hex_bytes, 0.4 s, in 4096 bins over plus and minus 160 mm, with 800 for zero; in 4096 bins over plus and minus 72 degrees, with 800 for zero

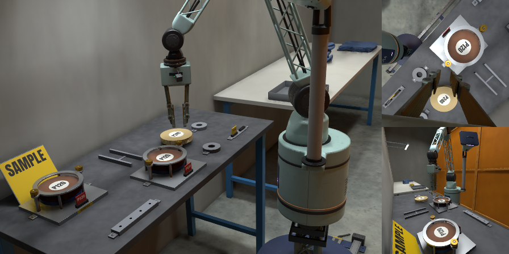R -87 596 1607, -1 100 0, -100 -1 -6, 34. Base. Camera 1619, -2 36 93, 100 6 0

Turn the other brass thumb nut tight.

8047FC5E58057FD801A52800800800
